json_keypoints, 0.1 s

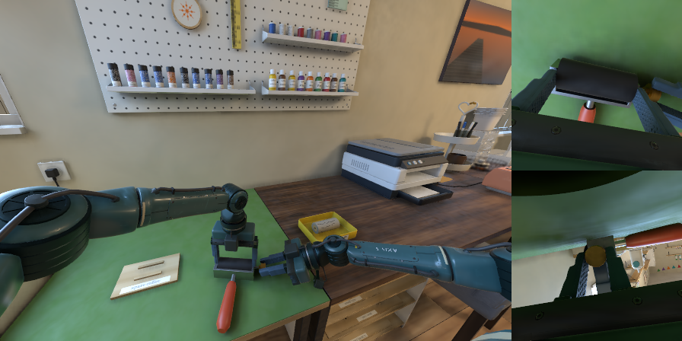R 458 -164 788, 36 85 -39, -92 39 -1, 25. L 492 -85 806, 0 1 -100, -38 -92 -1, 100. Base. Camera 118 -28 1234, 89 -28 -36, -30 -95 0
{"right": {"points": [415.3, -265.5, 834.4, 478.7, -172.3, 787.6, 437.5, -155.1, 787.4]}, "left": {"points": [491.8, -85.8, 926.4, 468.7, -140.0, 806.0, 514.7, -29.4, 806.9]}, "base": [0.0, 0.0, 0.000]}

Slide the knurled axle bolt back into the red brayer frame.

{"right": {"points": [418.2, -259.3, 833.9, 470.6, -161.3, 787.5, 451.8, -153.4, 787.4]}, "left": {"points": [492.0, -85.6, 926.0, 471.1, -135.8, 805.8, 512.7, -34.2, 806.3]}, "base": [-0.2, 0.0, 0.000]}
